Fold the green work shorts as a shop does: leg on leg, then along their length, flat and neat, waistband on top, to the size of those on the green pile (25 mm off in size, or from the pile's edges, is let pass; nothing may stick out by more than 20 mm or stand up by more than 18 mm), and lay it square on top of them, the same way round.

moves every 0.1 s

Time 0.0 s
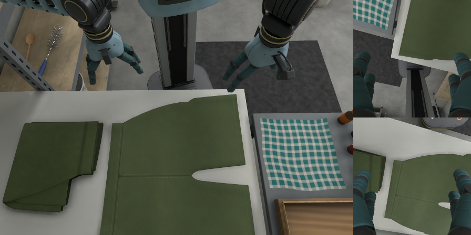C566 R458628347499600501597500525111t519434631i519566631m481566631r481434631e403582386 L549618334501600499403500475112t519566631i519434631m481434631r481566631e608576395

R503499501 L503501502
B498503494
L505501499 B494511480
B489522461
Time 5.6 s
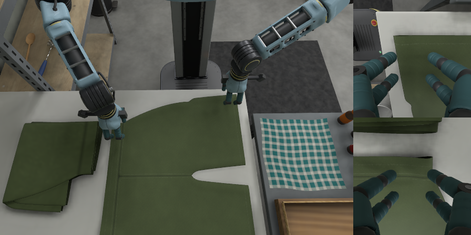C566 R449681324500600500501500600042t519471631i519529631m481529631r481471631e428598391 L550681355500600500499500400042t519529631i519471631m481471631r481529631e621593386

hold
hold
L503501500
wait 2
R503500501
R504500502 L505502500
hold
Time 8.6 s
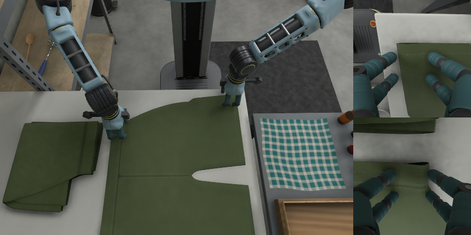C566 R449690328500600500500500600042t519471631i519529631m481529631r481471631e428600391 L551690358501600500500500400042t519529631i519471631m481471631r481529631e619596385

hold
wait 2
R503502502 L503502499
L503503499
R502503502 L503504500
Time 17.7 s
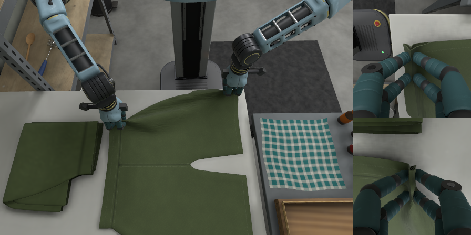C566 R449681331500600500500500600002t518490631i519508632m481507632r481490632e424596395 L551679360500600500499500400000t518507632i519491632m481492632r481509632e623591387

R502494510 L503490506
R502494511 L503490507500500500500
R502494511 L504489507
R502494512 L504489507
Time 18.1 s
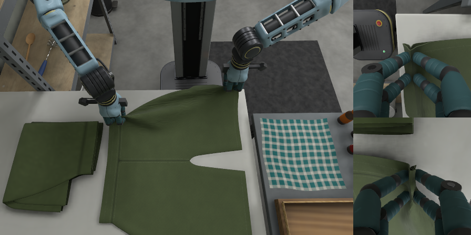C566 R448679334500600500500500600002t518490631i519508632m481507632r481490632e422595397 L551675363500600500499500400000t518507632i519491632m481492632r481509632e624589389

R502494513 L504488507
R502493513 L504488507500500500500
R502493513 L504488508
R502493513 L504488508
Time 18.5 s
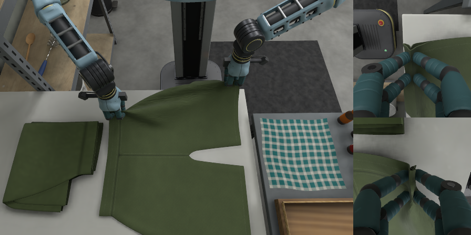C566 R448677338500600500500500600002t518490631i519508632m481507632r481490632e419595400 L551671365500600500499500400000t518507632i519491632m481492632r481509632e626588391

R502494514e480512521 L503488508
R502494514e480511522 L504488508
R502494514 L504487508
R502494514 L504487508
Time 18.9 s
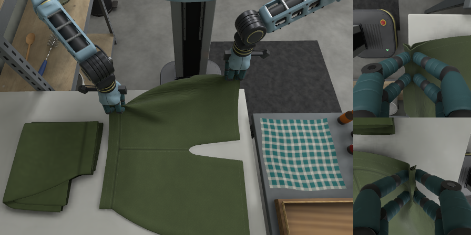C566 R448674343500600500500500600002t518490631i519508632m481507632r481490632e416596404 L551666368500600500499500400000t518507632i519491632m481492632r481509632e628585393

R503493514 L504488508
R502494514 L504488508
R502494513 L504488508
R502495513 L504488508
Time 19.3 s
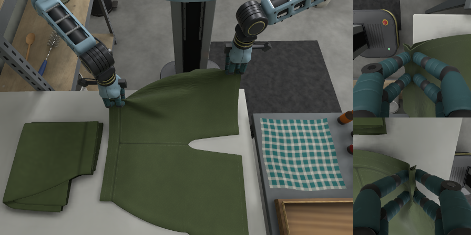C566 R448672347500600500500500600002t518490631i519508632m481507632r481490632e414595407 L551662371500600500499500400000t518507632i519491632m481492632r481509632e629584394

R502495514 L505489507e472484486
R502495513 L505489507
R502495513 L505489507
R502496512 L505489506
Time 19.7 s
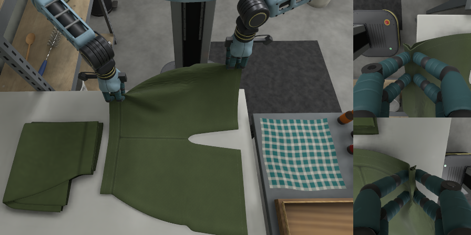C566 R448671352500600500500500600002t518490631i519508632m481507632r481490632e412596411 L551658374500600500499500400000t518507632i519491632m481492632r481509632e630582396

R502496512 L505490506
R502496511 L505491505
R503496510 L505492505
R503497509 L504492506
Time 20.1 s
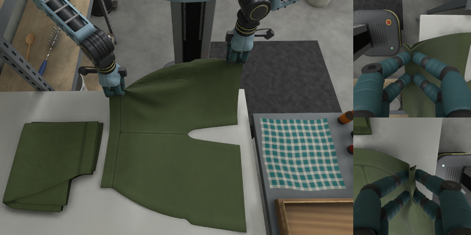C566 R449669356500600500500500600002t518490631i519508632m481507632r481490632e410596413 L551654376500600500499500400000t518507632i519491632m481492632r481509632e631580398

R502497509 L504493505
R502498508 L505493504
R502498507 L505494503
R503499505
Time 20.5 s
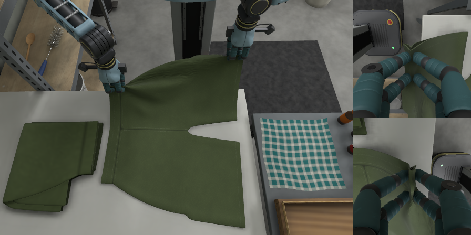C566 R448668359500600500500500600002t518490631i519508632m481507632r481490632e409597416 L551652378500600500499500400000t518507632i519491632m481492632r481509632e632580399

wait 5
R503500499
hold
hold
hold
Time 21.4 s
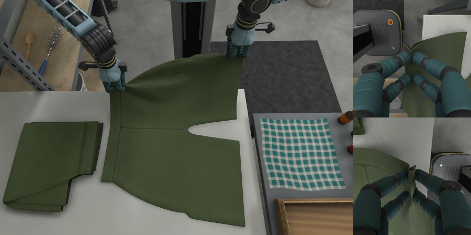C566 R449668359500600500500500600002t518490631i519508632m481507632r481490632e409597416 L551651379500600501499501400000t518507632i519491632m481492632r481509632e632579399

R503499500 L505500501
R503499501 L505499503
R503498502 L505498504500499500500
R502498503 L506498504
